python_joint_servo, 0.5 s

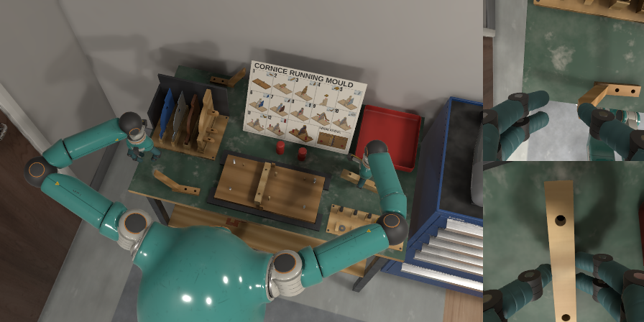R joints 97 81 -85 81 100 -75 32, 553 -416 36, 0 0 -100, 98 -20 0, 17, tips 0 -17 145, 12 17 146, -12 17 146. L joints 103 107 -68 128 -70 89 -37, 369 337 177, 0 -1 -100, 11 -99 1, 27, tips 0 23 145, 12 -22 147, -12 -22 147. Torso joints 412. Base. Camera -263 -248 1718, 41 15 -90, 28 -96 -3
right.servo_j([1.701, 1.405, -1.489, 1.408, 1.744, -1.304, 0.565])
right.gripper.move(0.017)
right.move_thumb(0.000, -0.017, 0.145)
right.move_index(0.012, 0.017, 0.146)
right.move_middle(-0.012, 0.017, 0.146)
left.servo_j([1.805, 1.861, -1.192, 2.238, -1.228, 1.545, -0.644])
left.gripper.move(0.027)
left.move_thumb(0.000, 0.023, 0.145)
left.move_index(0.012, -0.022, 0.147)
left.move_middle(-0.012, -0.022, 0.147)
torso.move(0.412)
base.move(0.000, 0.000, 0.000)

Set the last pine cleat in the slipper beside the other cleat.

right.servo_j([1.760, 1.422, -1.512, 1.412, 1.769, -1.341, 0.560])
right.gripper.move(0.002)
right.move_thumb(0.000, -0.004, 0.140)
right.move_index(0.012, 0.007, 0.143)
right.move_middle(-0.012, 0.007, 0.143)
left.servo_j([1.801, 1.859, -1.195, 2.238, -1.231, 1.542, -0.645])
left.move_index(0.012, -0.022, 0.146)
left.move_middle(-0.012, -0.021, 0.147)
torso.move(0.413)
